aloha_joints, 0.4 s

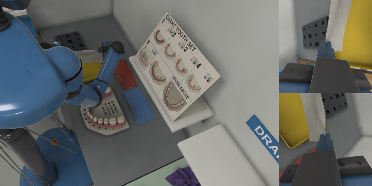R joints -17 22 92 40 -89 -120, 566 79 178, 14 71 -69, 52 54 66, 3. L joints -10 -24 143 -18 -78 -45, 414 226 180, 69 19 -70, -52 -54 -66, 2. Torso joints 674. Base. Camera -205 -684 1252, 51 28 -81, 61 -79 10
[-0.177, -0.412, 2.503, -0.322, -1.354, -0.783, 0.03, -0.292, 0.384, 1.612, 0.693, -1.550, -2.088, 0.03, 0.674, 0.000, 0.000, 0.000]

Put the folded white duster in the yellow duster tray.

[-0.156, -0.435, 2.501, -0.404, -1.409, -0.630, 0.04, -0.380, 0.534, 1.356, 0.706, -1.554, -2.205, 0.05, 0.674, 0.000, 0.000, 0.000]
